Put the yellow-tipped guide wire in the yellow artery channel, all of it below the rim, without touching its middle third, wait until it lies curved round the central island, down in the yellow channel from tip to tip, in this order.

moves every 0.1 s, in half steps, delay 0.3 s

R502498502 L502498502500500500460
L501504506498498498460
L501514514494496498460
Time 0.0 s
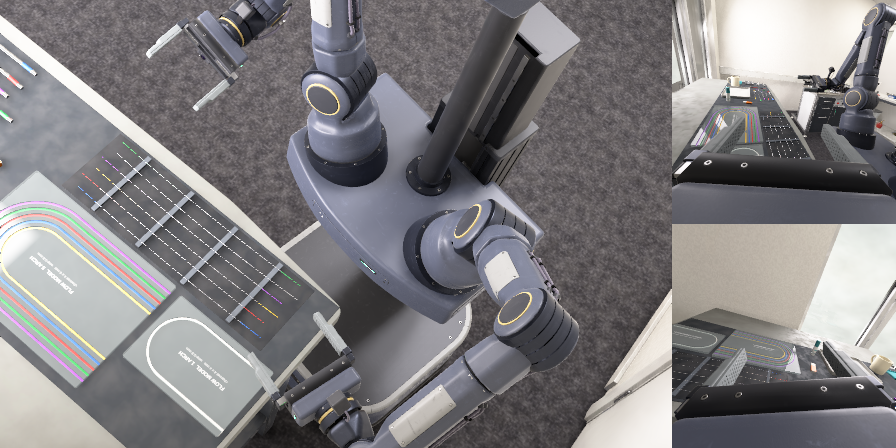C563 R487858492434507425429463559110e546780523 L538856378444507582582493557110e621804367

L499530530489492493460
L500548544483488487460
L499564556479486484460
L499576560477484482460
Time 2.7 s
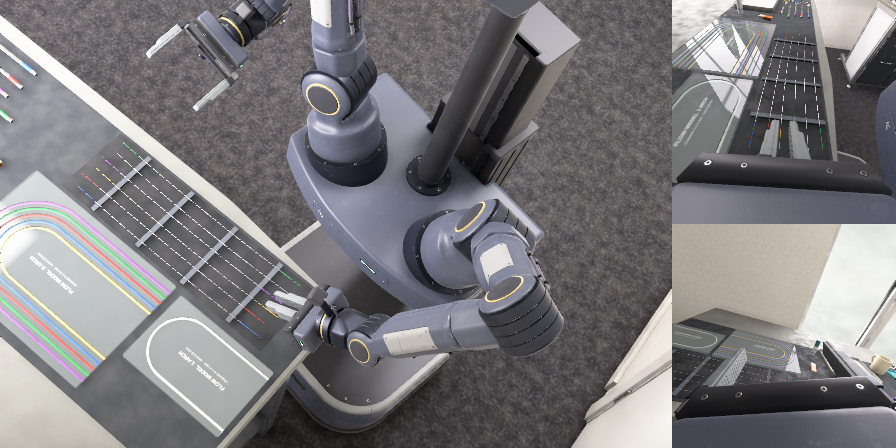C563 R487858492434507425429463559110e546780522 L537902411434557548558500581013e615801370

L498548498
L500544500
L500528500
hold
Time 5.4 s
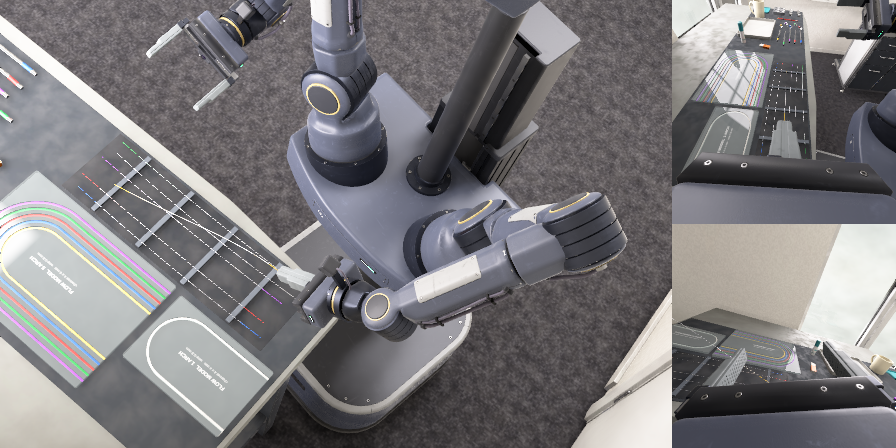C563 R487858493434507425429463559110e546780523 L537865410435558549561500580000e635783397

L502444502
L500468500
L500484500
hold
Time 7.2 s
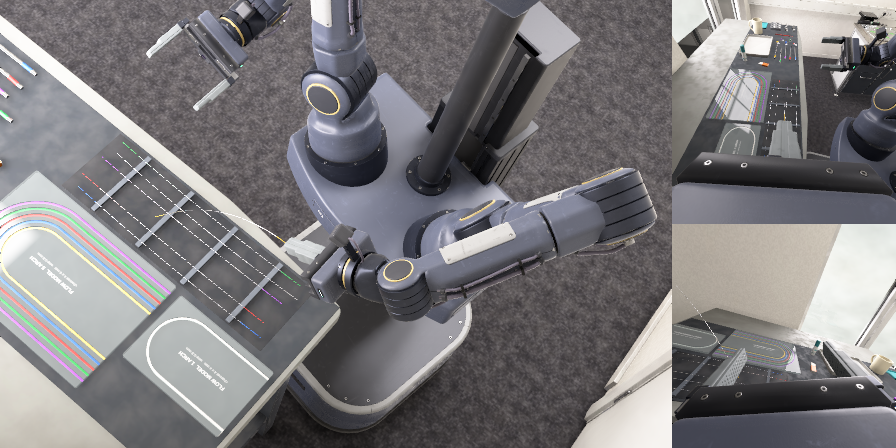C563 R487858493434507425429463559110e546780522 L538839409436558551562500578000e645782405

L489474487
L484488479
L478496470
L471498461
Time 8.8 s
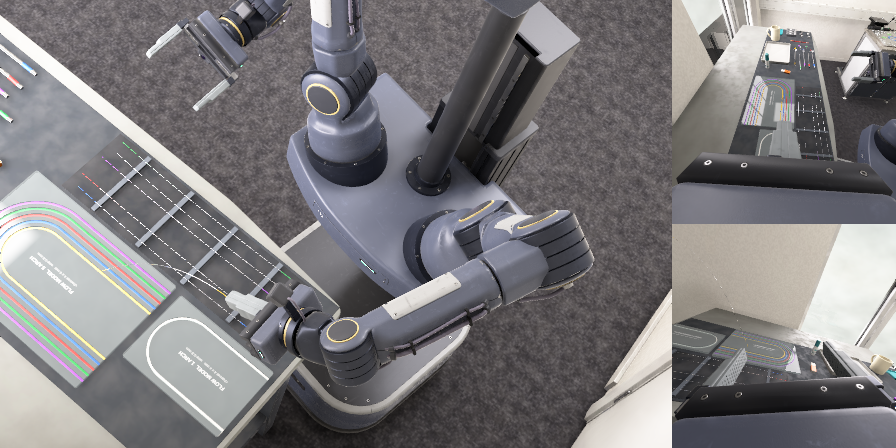C563 R487859492434507425429463559110e546780522 L515831381436558550561500579000e622787389

L514514499
L522506500
L528502500
L530502501
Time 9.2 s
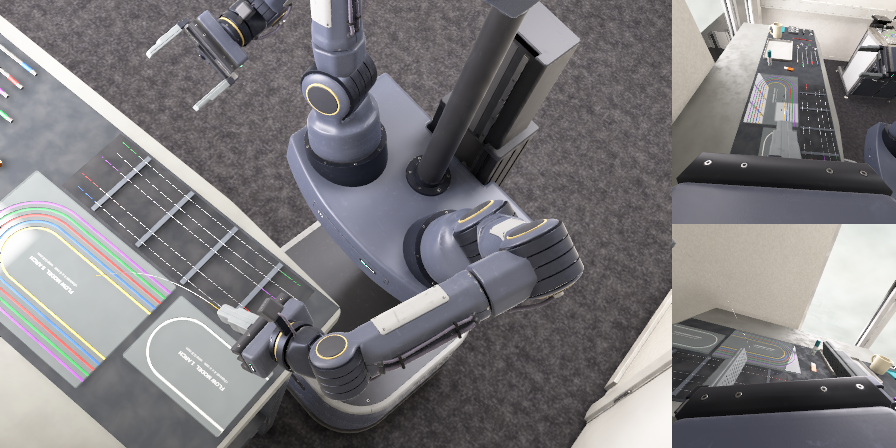C563 R487859492434507425429463559110e546780522 L514837379435558550561500579000e619788386

L528502500
L524500500
L522500502
hold
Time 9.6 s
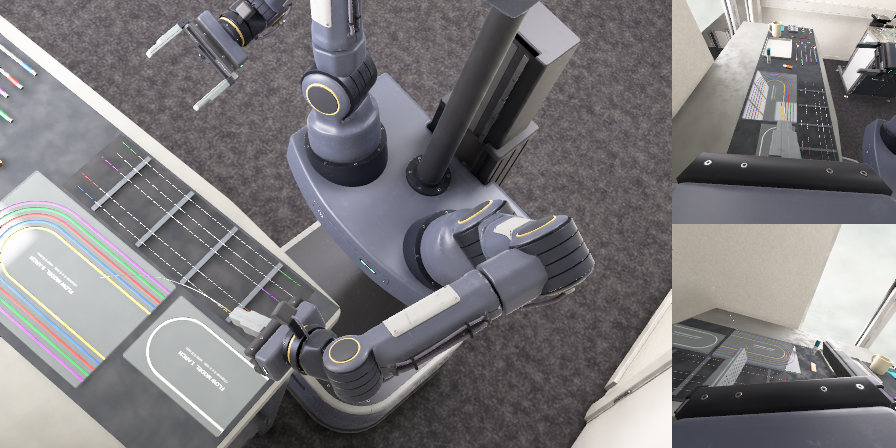C563 R487858493434507425429463559110e546780522 L519838378435557550561500579000e623787388

L506500501
L502500500
hold
hold
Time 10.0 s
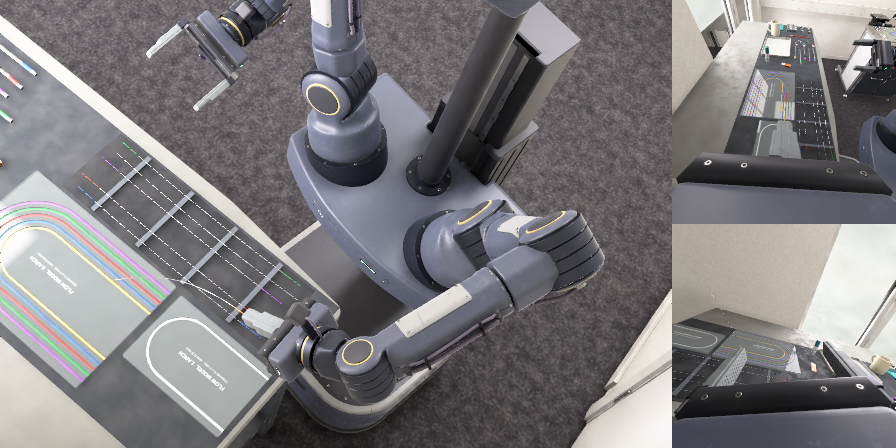C563 R487858492434507425429463559110e546780523 L523838378435557550561500579000e626787389

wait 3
L502496502
hold
L504498502
hold
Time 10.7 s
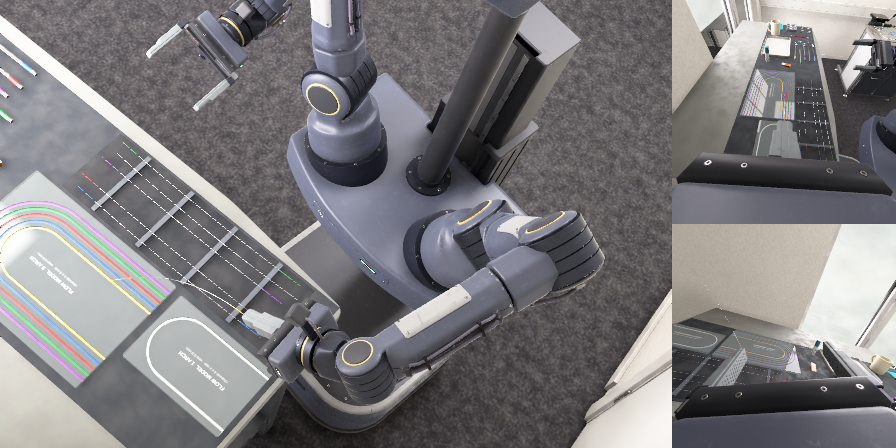C563 R487858492434507425429463559110e546780522 L523838378435558550561500579000e626787389

hold
L500506500
L500516498
L500534498
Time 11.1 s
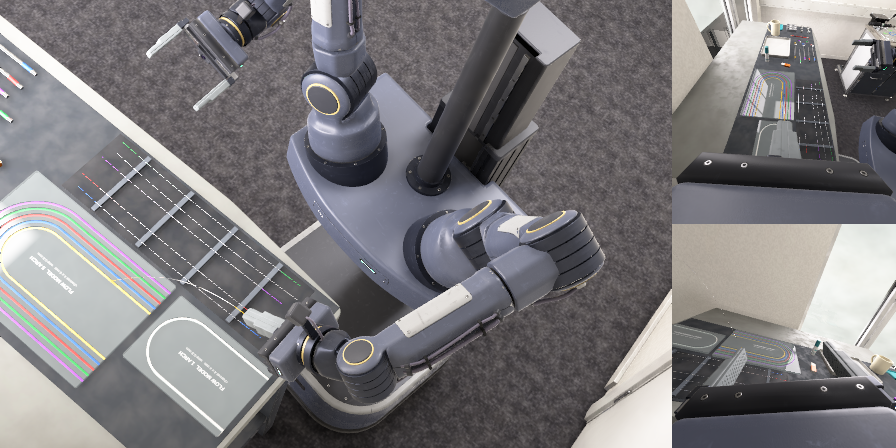C563 R487858492434507425429463559110e546780522 L523838378435558550561500579000e626787389

L498550496498500498500
L497570494
L497586494498500498500
L497598494498500498500
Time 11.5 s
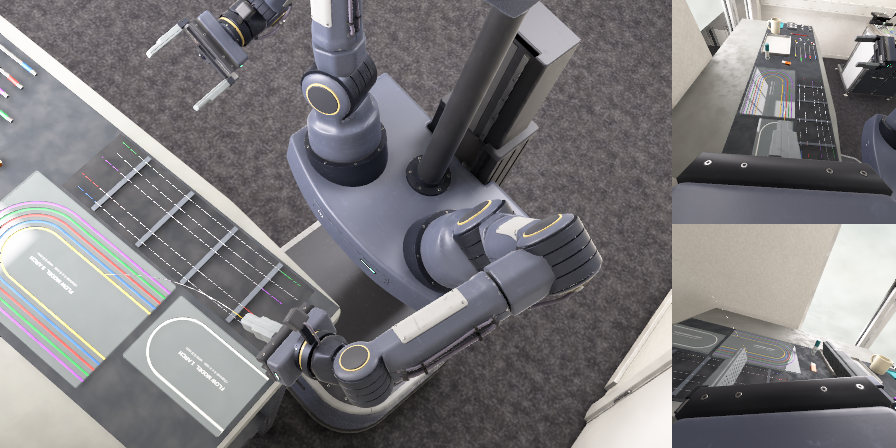C563 R487858493434507425429463559110e546780522 L522843378435558550561500579000e625787388

L496606496496500498500
L498610498496500496500
L502610498
L502610500498500498500
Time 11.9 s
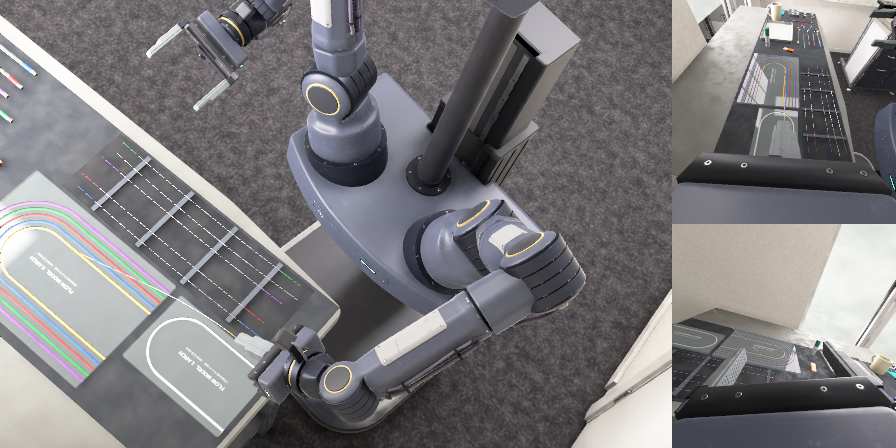C563 R487858492434507425429463559110e546780522 L521863377437560549562500579000e620791382

L502608500496498498500
L502604500496500496500
L502592502
L496574506498500498500e479546466
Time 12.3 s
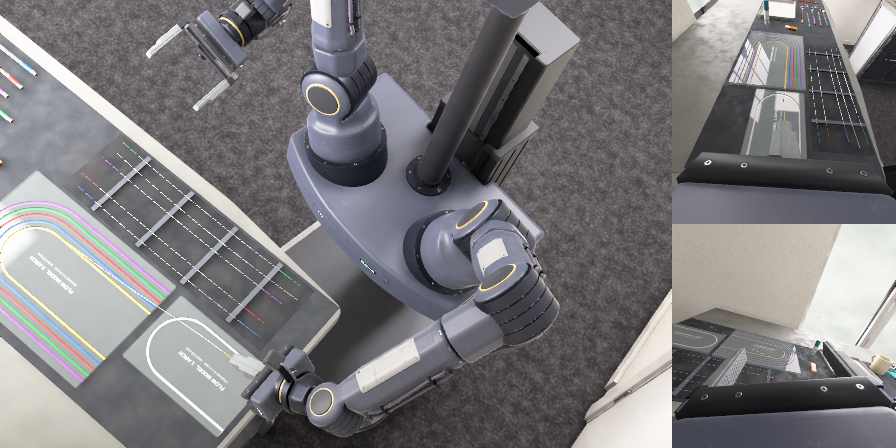C563 R487858492434507425429463559110e546780522 L521887376438562549562500579000e612799374

L487558513
L472538524496498498500
L457524537494498496500
L442508549495500494500
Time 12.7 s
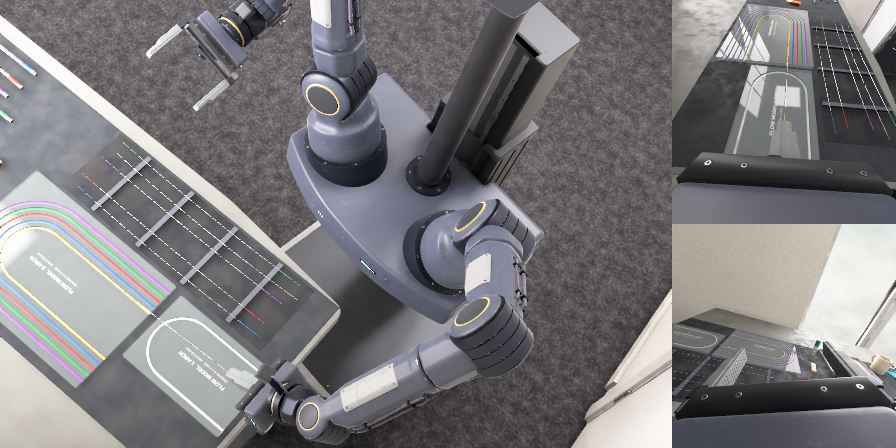C563 R487858492434507425429463559110e546780522 L520905377440564548562500579000e606809365

L431502558493500491500
L424498564491500489500
L422498564489500487500
L420498566489500487500
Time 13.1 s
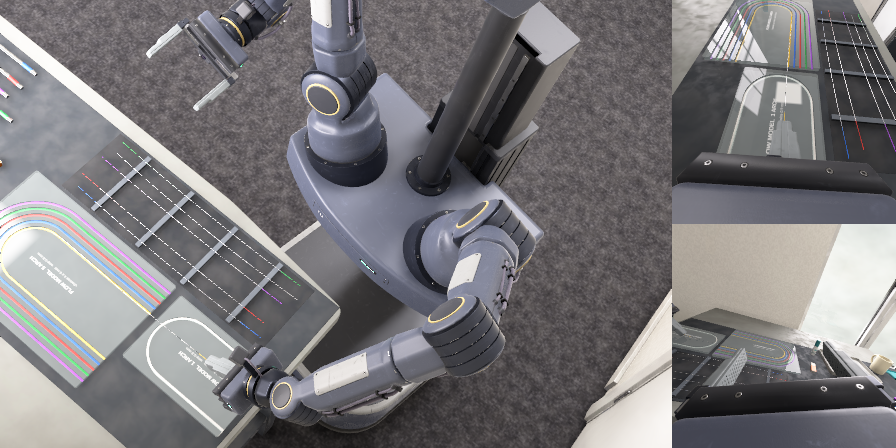C563 R487858492434507425429463559110e546780522 L509910385442567545561500579000e597813366

L422500566491500489500
L420500566491500489500
R502498500 L420500566489500489500
L425498562489500489500
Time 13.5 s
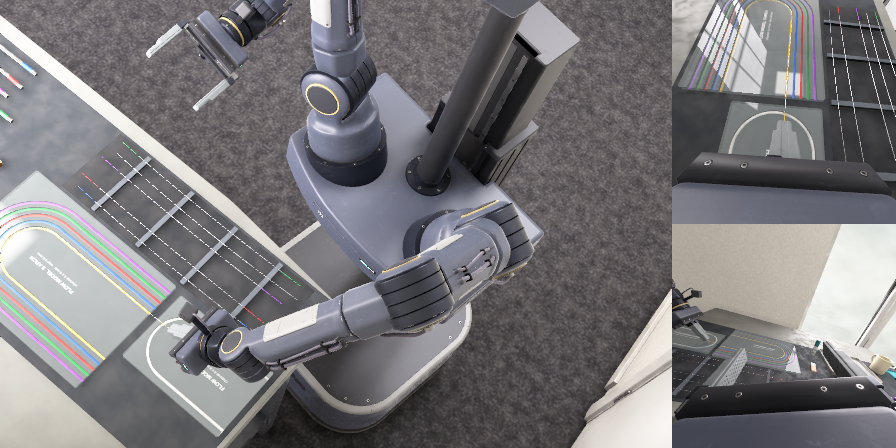C563 R486859493434507425429463559110e546780522 L492910399449576540562500579000e580811380

L431498556491500489500
L442498549491500489500
L455500536493498491500
L472502524494500496500
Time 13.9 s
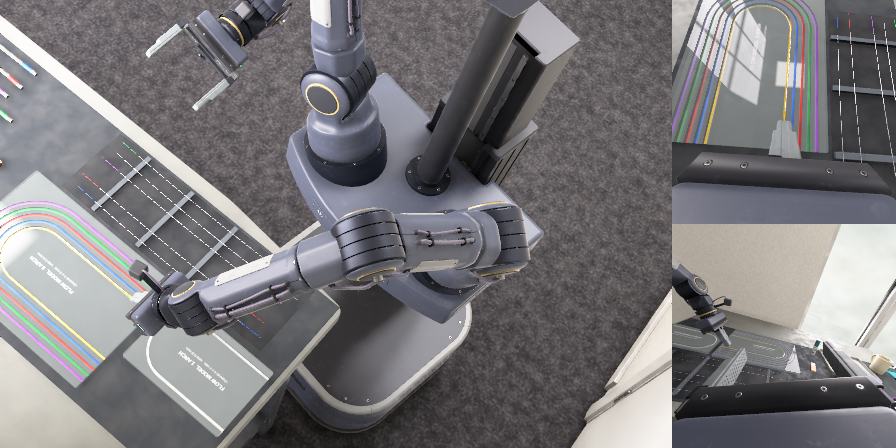C563 R486859493434507425429463559110e546780522 L475911412456583535562500578000e564814399

L487502513
L496500506500500500500
hold
hold
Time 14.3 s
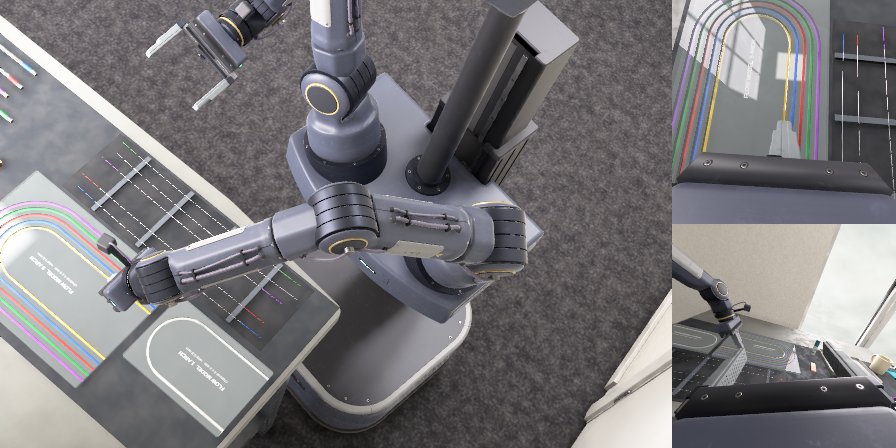C563 R486859493434507425429463559110e546780522 L466911420461587531562500578000e556820412

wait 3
L502498498
hold
L504498498
hold
hold
L502498500500500500510
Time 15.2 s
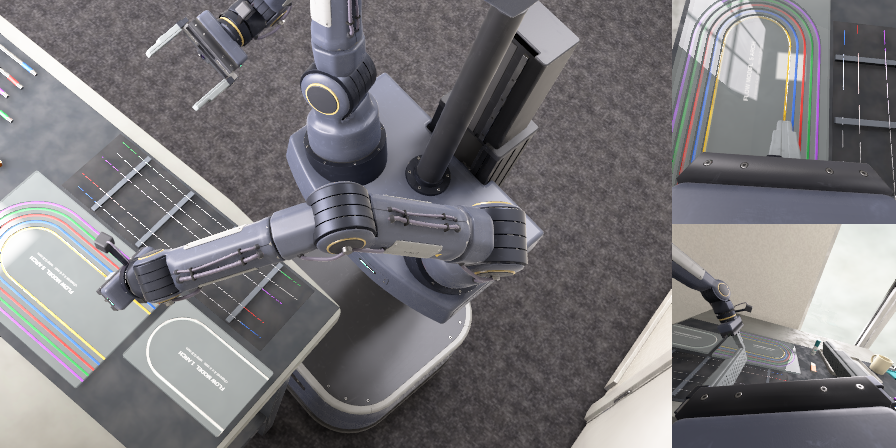C563 R486859493434507425429463559110e546780522 L465911420461587531562500578000e555821413

L502498500500500500507
hold
hold
hold
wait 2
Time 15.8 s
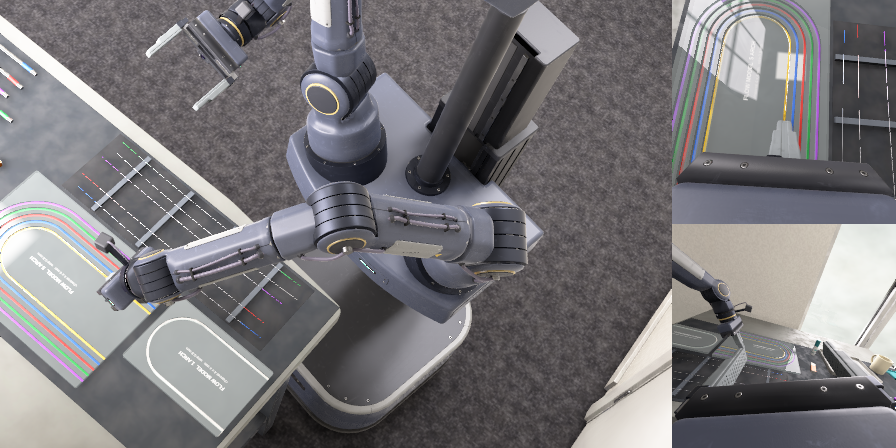C563 R486859493434507425429463559110e546780522 L466911420461587531562500578002e555820413

L506496497
L513492491502500502540
L524478482505500506540
L534462475509500511540
L543442467513500517540
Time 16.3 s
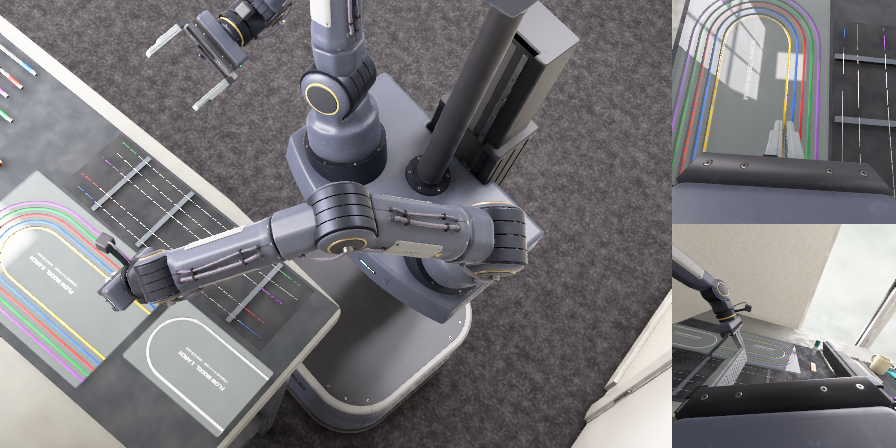C563 R486859493434507425429463559110e546780522 L466911419461587531562500578004e555820413

L547432466516500521540
L545428466516500521533
L539436471514500519500
L526454482511500513500
